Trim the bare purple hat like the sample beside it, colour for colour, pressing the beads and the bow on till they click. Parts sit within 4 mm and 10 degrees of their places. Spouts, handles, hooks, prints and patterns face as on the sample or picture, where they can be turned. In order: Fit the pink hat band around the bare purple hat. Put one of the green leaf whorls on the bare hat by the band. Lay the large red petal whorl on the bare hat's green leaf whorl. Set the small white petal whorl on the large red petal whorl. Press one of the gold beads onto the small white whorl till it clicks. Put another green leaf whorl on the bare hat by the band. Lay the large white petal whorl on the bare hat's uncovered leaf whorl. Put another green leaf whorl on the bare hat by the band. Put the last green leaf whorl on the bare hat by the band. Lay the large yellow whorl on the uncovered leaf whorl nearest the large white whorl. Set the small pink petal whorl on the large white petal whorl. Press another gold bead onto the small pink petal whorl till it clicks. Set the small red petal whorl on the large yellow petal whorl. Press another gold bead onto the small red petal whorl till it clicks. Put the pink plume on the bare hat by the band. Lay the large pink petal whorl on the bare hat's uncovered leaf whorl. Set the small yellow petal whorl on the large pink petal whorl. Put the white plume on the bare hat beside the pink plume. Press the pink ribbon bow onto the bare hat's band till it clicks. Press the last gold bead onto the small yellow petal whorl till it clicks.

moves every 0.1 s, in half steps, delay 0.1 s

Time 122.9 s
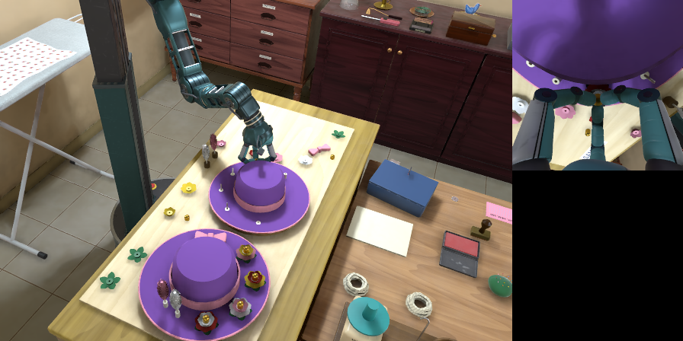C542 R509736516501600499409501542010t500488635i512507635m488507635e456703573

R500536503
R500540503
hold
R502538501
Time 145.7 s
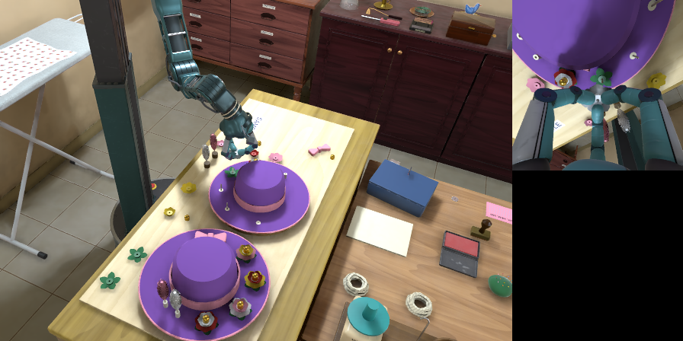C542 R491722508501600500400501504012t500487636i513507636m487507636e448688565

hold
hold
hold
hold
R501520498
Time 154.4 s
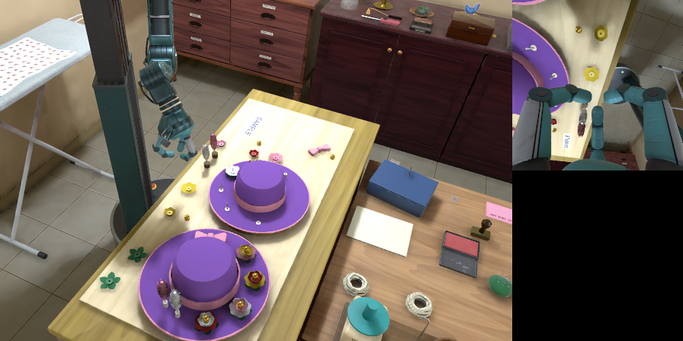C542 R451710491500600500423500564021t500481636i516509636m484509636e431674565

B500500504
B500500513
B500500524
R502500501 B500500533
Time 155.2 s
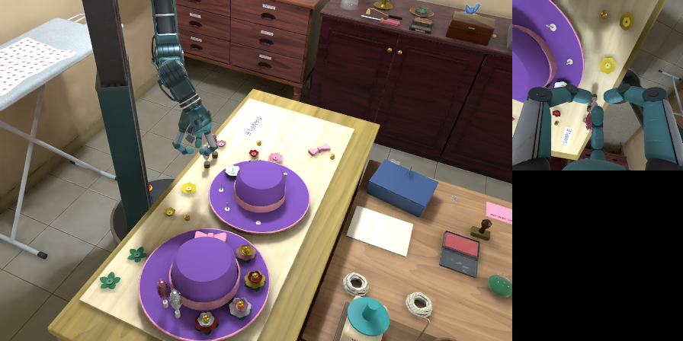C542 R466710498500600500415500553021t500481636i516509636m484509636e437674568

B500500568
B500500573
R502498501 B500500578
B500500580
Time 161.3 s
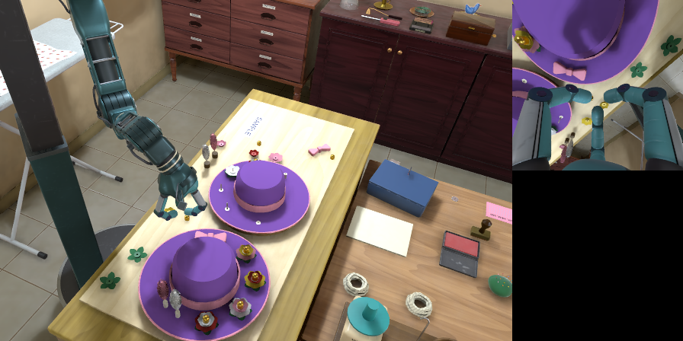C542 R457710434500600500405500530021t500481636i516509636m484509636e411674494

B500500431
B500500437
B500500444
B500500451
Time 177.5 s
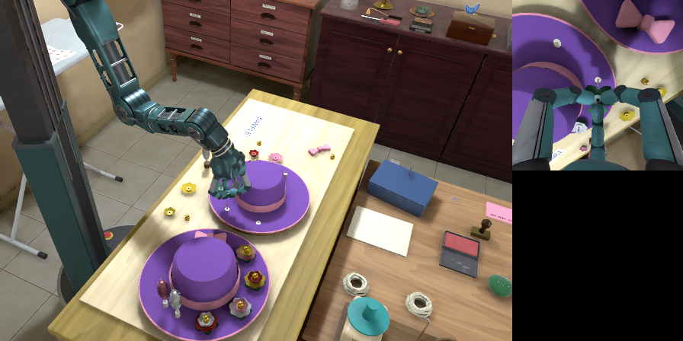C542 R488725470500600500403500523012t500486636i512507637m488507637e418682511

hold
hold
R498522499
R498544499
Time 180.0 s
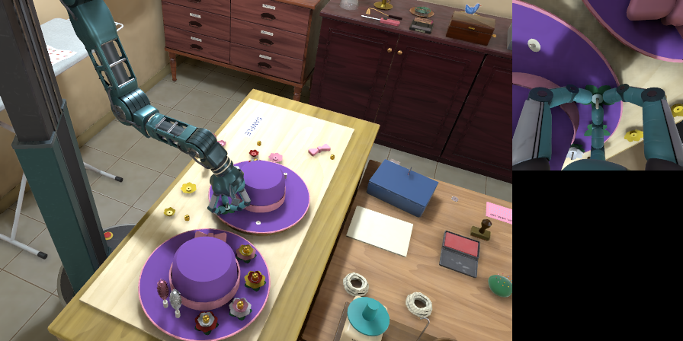C542 R488740469500600500403500523020t500482637i516509637m484509637e416683511

R482438514500486500500
R470444523500476500500
R463464529499468502500
R459486534499464502500
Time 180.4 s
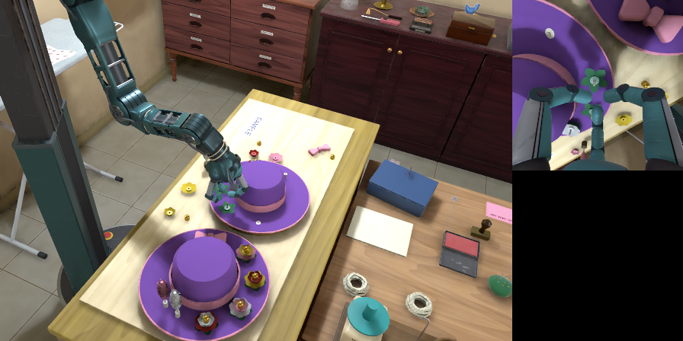C542 R484728472501600500401501513020t500482637i516509637m484509637e414684513

R457502533502464501500
R457510533502464501500
R457514533502464501500
R457516533502464501500
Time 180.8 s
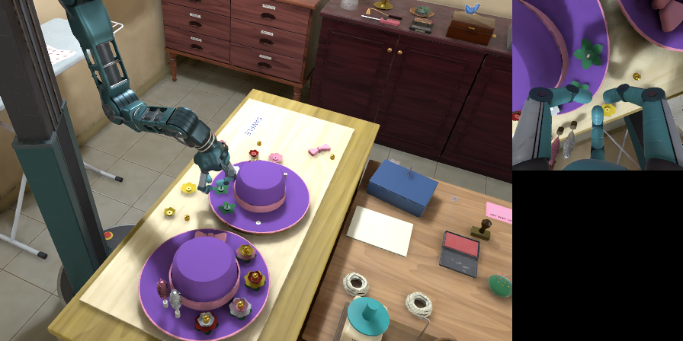C542 R475727479500600500401500486020t500482637i516509637m484509637e407686517

R459518531500464500500
R460518533500464500500
R460516533502464501500
R459518531502464501500
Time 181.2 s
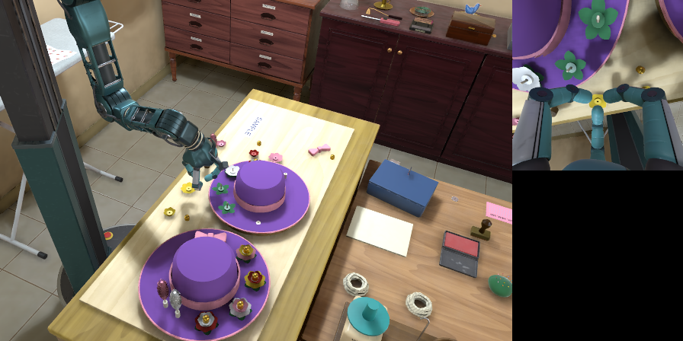C542 R466731486501600499408500460020t500482637i516509637m484509637e401688521

R459520531500464500500
R467524527500470500500
R475528519502478501500
R484524511502486501500
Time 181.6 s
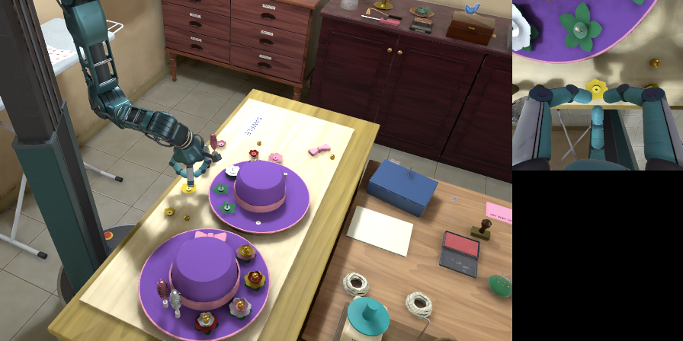C542 R458735493501600500421500438020t500482637i516509637m484509637e395688526

R494512505
hold
hold
hold
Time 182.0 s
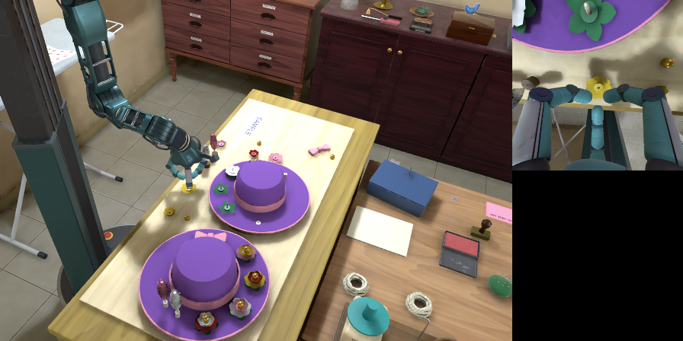C542 R456738495500600500425500433020t500482637i516509637m484509637e394688527

hold
R500522497500498500500
R501542496
R501544496500498500500
R501536498
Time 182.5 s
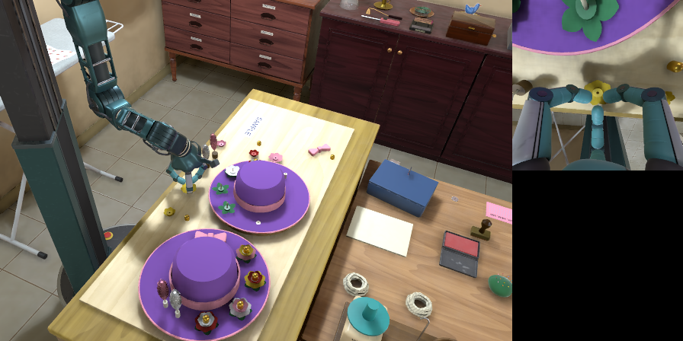C542 R456744494500600500426500433020t500482637i516509637m484509637e394688527

R500522500
hold
hold
hold
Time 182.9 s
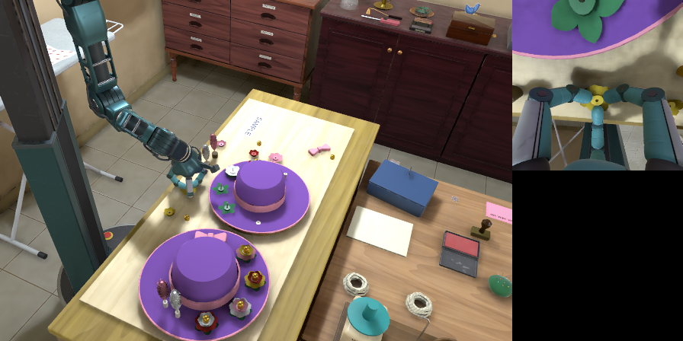C542 R456748494500600500426500432019t500482636i516509637m484509637e394688526

hold
Rt500506500i496497500m504497500
hold
Ri495497500
Rt500500499i499499499m501500499
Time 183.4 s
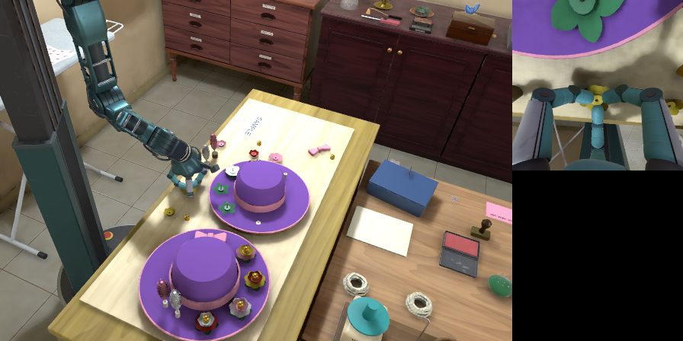C542 R456748494500600500426500432014t500486637i513508637m487508637e394688527

Rt500502498i496498497m504498497
Rt500504496i494496495m506496495
hold
Rt500505497i493496495m507496495
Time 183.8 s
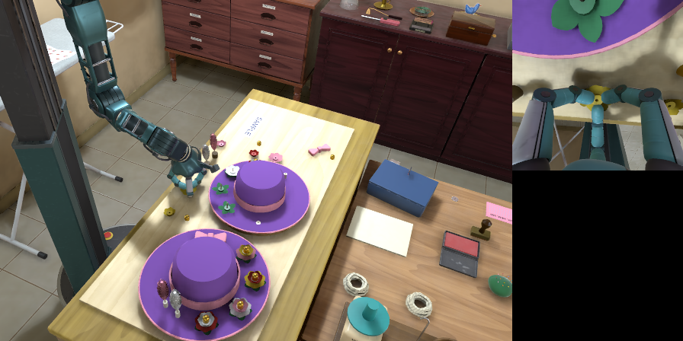C542 R456748494500600500426500432012t500486636i512507636m487507636e394688527

hold
hold
R503484500
R507466500t500505497i493496495m507496495
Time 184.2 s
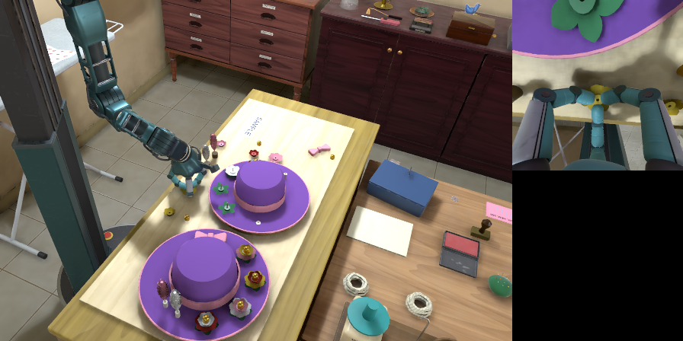C542 R456748494500600500426500432012t500486636i512507636m487507636e394688527

R525450497500498500500
R544442491500496500500
R562440487500496500500
R571444486500496500500
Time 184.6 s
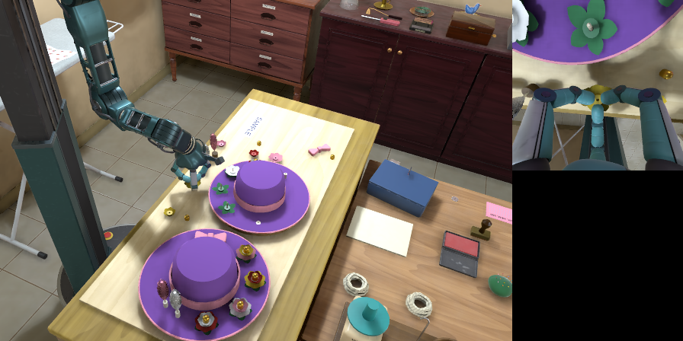C542 R461738493501600500427500431012t500486636i512507636m487507636e398688523

R575446487500496500500
R570448488500496500500
R556462489
R539478495500498500500
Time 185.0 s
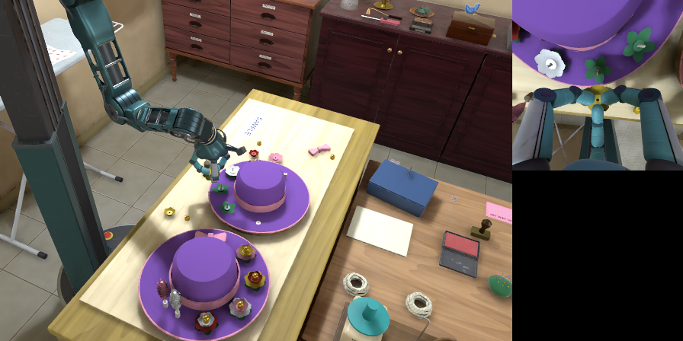C542 R477726490500600500429500429012t500486636i512507636m487507636e412685515

R520492497
R506498499
hold
hold
R500500500
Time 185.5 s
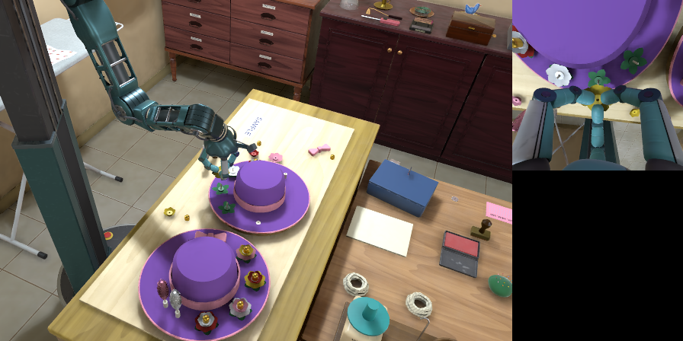C542 R482724489500600500430500429012t500486636i512507636m487507636e417683512

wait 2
R500524500
R501544498
R500548500
R500538500
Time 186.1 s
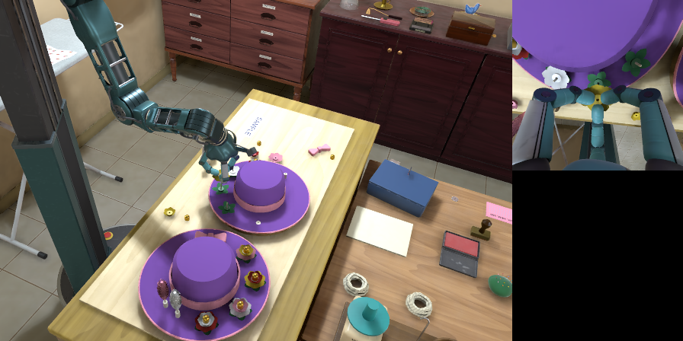C542 R482728489500600500430500429012t500486636i512507636m487507636e416683513

R500530500
R500526500
R500528500
R500528500
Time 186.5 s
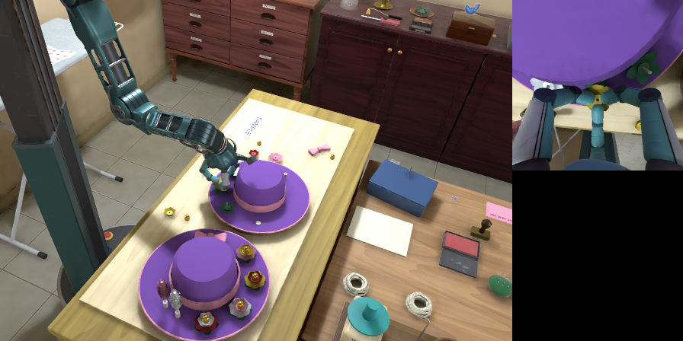C542 R482735489500600500430500429012t500486636i512507636m487507636e415683513

R500518500
hold
hold
hold
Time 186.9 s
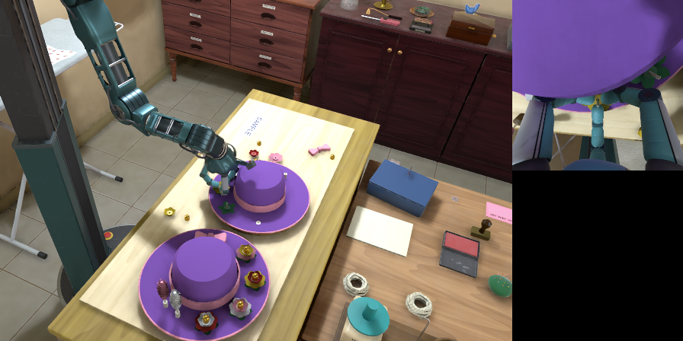C542 R482739489500600500430500429012t500486636i512507636m487507636e415684513

Rt500503498i496498497m504498497
Rt500501500i499500500m501500500
Rt500499500i501500500m499500500
Rt500498500i502501500m498501500
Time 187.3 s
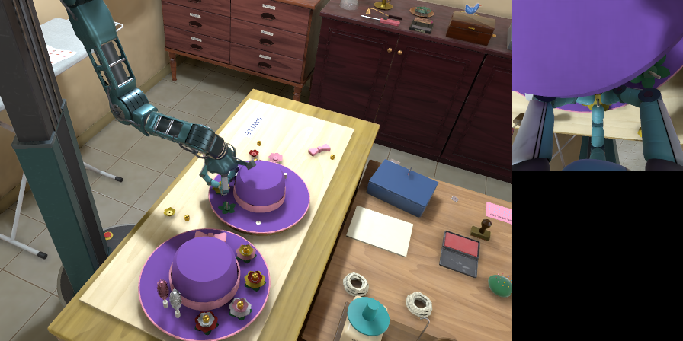C542 R482739489500600500430500429012t500486636i512507636m487507636e415684513

Rt500497500i503502500m497502500
Rt500496500
hold
hold
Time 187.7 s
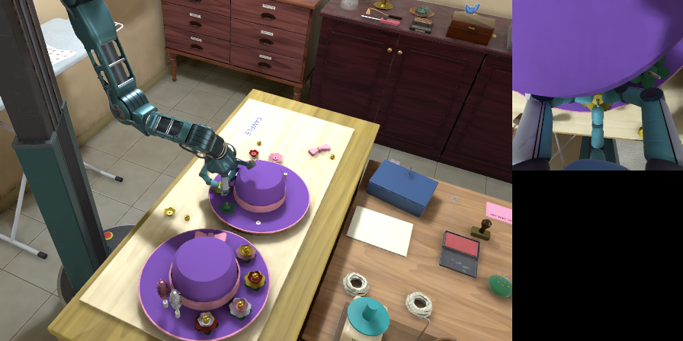C542 R482739489500600500430500429017t500483636i515508636m485509636e415684513

R500490500
R500468500
R498450516500496500500
R498442546500490500500
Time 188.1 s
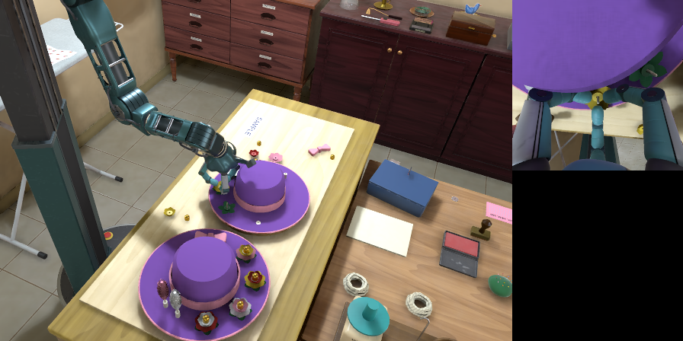C542 R482736489500600500430500429020t500482636i515509637m484509636e415684513

R495448576500484500500
R492460597502478501500
R492472607502476501500
R493476608500474500500
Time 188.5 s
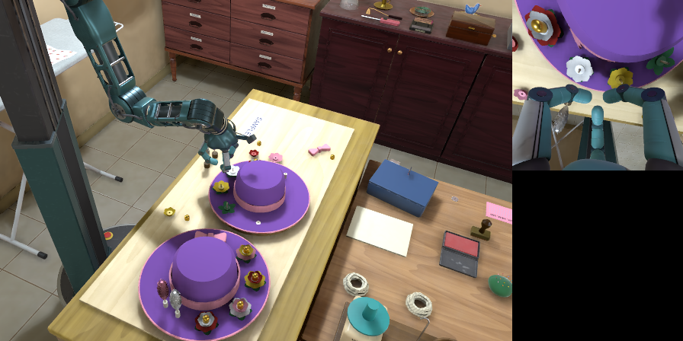C542 R481726503500600500438500421020t500482636i515509637m484509636e413685518

R491478608500472500500
R491482608502472501500
R492494607502472501500
R493512605502472501500
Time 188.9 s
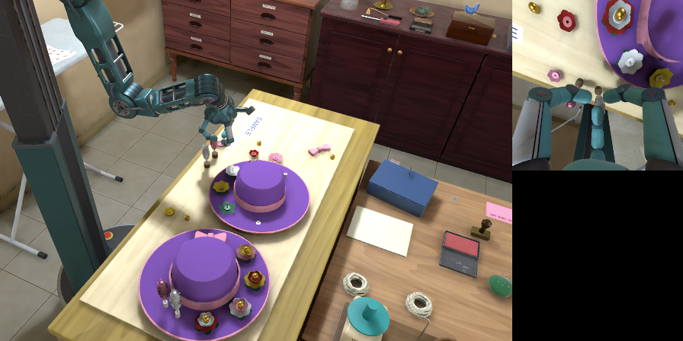C542 R480721527500600499456499410020t500482636i515509637m484509636e411686525

R493536595503474500500
R495564576503480500500
R496578555502486501500
R497568530500492500500
